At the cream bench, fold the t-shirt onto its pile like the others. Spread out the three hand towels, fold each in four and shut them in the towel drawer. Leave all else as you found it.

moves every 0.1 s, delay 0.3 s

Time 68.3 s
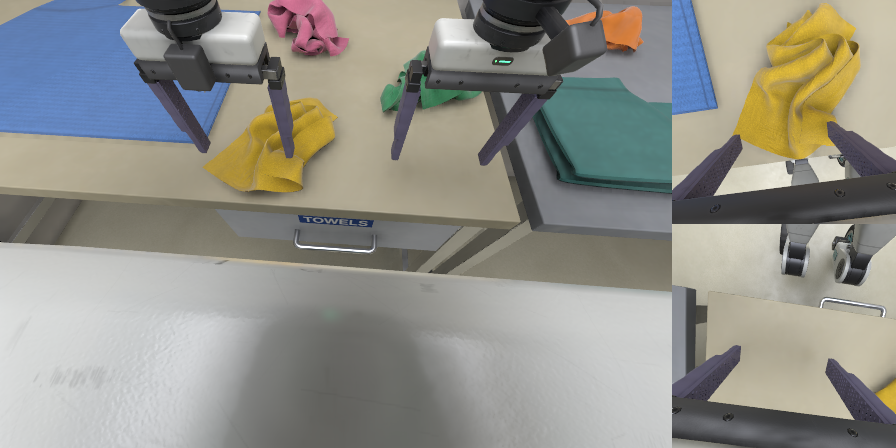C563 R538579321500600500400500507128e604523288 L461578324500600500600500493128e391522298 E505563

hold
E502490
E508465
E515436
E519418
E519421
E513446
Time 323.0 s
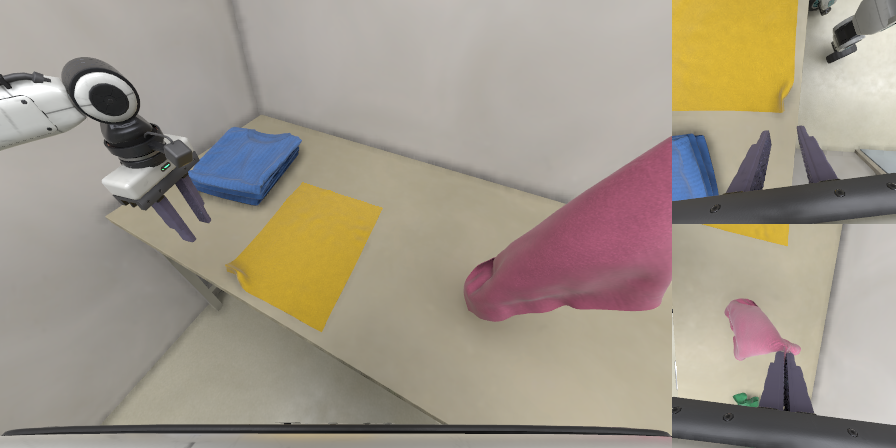C550 R585523303521591536546458578003e614484222 L426601332500600500473500404040e376533276 E500550

R496500504500498500500 L503500502500501500500 B500500489
R495500505500498500500 L503500502 B500500488
R493500506500498500500 L503500501 B500500486
R492500507500498500500 L503500501500501500500 B500500485
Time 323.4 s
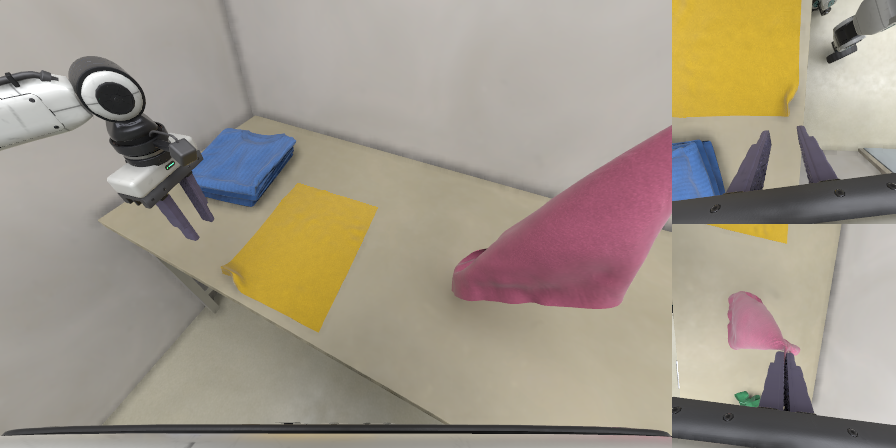C550 R584523305521591537545458579003e614483223 L428601333500600500471500404040e376533276 E500550

R492500507501497500500 L503500502 B500500483
R491500508501497500500 L503500502 B500500482
R490500509500497500500 L503500501 B500500481
R489500510500496500500 L502500501500501500500 B500500480
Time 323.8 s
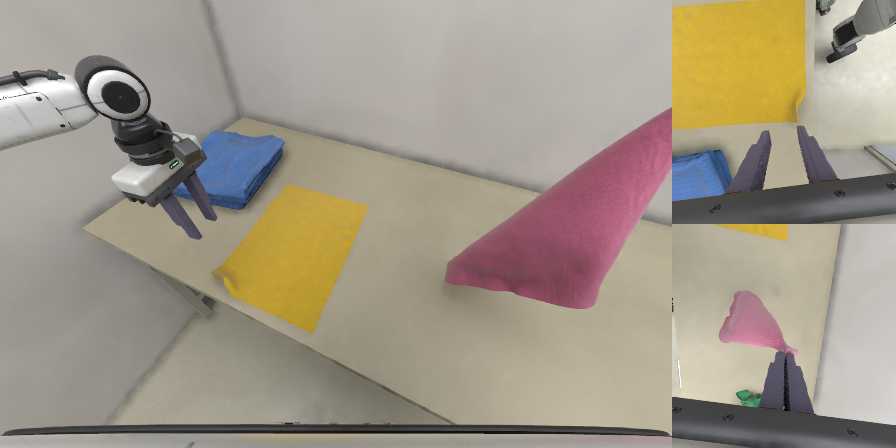C550 R581523308520591538542458580003e612481225 L429601333500600500470500405040e378533278 E500550

R488500511500496500500 L502500502 B500500478
R487500511500496500500 L502500501 B500500478
R486500511500496501500 L502500501 B500500478
R485500511500496501500 B500500477
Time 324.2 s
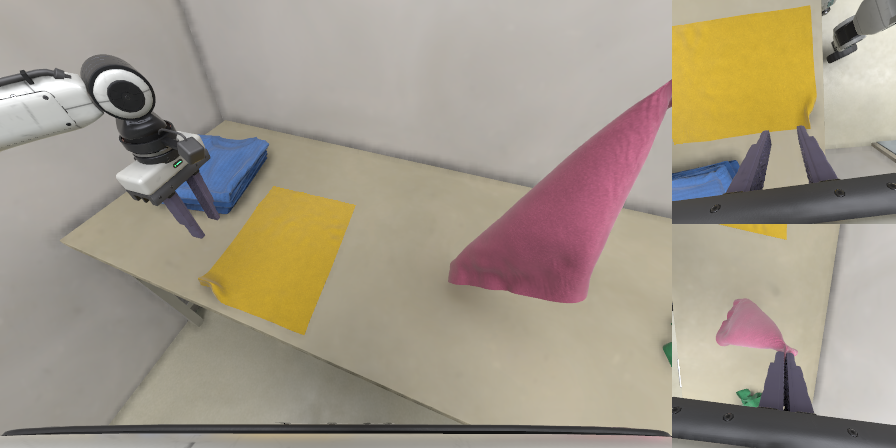C550 R576523312518591538538458582003e609479228 L430601334500600500469500405040e378533279 E500550

R485500511501496500500 L501500500 B500500476
R485500511501495500500 L501500500 B500500476
R484500511500495500500 B500500477
R483499511500495500500 B500500477
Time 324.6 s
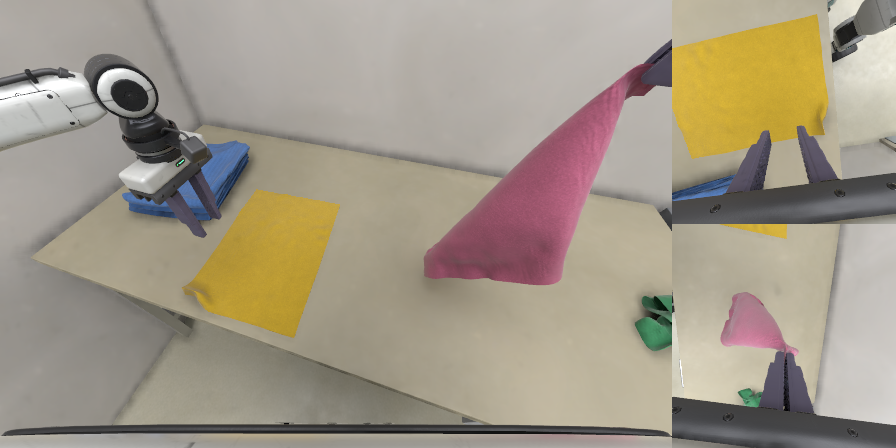C550 R569523317515591540533458584003e606476233 L430601334500600500469500405040e379533280 E500550

R483500511500496500500 B500500477
R484500510500496500500 B500500477
R484500509500495501500 L499500500 B500500478
R484500509501495501500e497500514 B500500479
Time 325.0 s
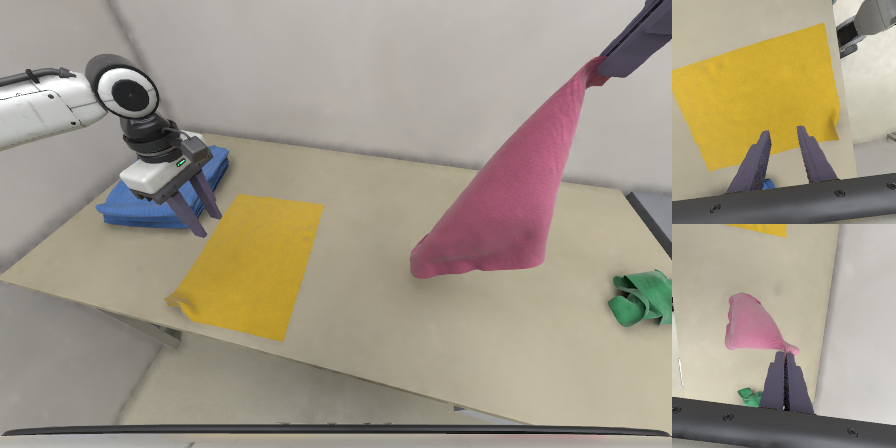C550 R561523322512591540526458587003e601473239 L431601334500600500469500405040e378533279 E500550

R484500509501496500500e499502518 L498500499 B500500480
R484500508500496500500e498503519 B500500481
R485500508500496500500e498504518 L498501499 B500500482
R486500507500496500500e499505517 L498500498 B500500484
